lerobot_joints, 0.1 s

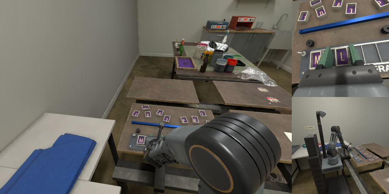R joints -40 14 142 -123 38 -25, 426 182 43, 81 1 -58, 2 -100 1, 46. Torso joints 386. Base. Head 9 37. Camera 26 180 628, 78 12 -61, 15 -99 0
{"j1.pos": -40.3, "j2.pos": 13.8, "j3.pos": 142.5, "j4.pos": -123.4, "j5.pos": 38.5, "j6.pos": -24.7, "grip.pos": 49, "t1.pos": 386.2, "forward.pos": 0.0, "left.pos": 0.0, "turn_left.pos": 0.0, "pan.pos": 8.6, "tilt.pos": 37.5}

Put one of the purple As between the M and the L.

{"j1.pos": -37.4, "j2.pos": 11.2, "j3.pos": 140.0, "j4.pos": -120.2, "j5.pos": 32.1, "j6.pos": -33.0, "grip.pos": 67, "t1.pos": 386.2, "forward.pos": 0.0, "left.pos": 0.0, "turn_left.pos": 0.0, "pan.pos": 8.5, "tilt.pos": 37.6}
